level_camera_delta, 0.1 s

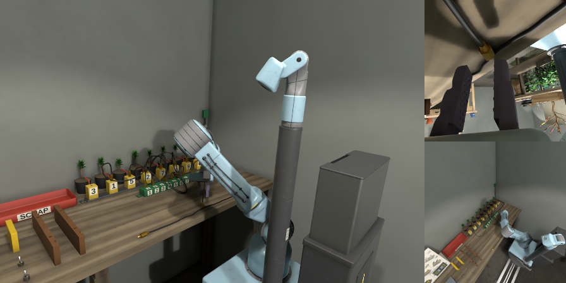R -4 466 997, -2 87 -49, 100 0 -3, 24. Base. Camera 510, 1 23 97, 100 -5 0

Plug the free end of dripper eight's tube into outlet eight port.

R500503497500500500500 B500500500
